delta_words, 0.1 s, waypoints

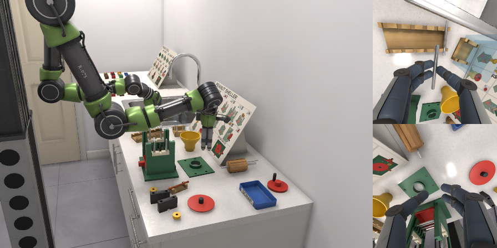R 95 558 1106, 0 100 0, -8 0 -100, 24, tips 0 -21 145, 12 20 147, -12 20 147. L -125 601 1441, 20 97 14, 85 -25 46, 4, tips 0 11 145, 12 -10 147, -12 -10 147. Base. Camera 709, 1 39 92, 100 -3 0

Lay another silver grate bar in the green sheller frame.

R right 1 tipaway 0 open 1t500501500i500499500m500499500 L right 16 up 64 near 91 tipnear 3 cw 4 tipleft 7 close 4t500495498i500504498m500504499 B500500500
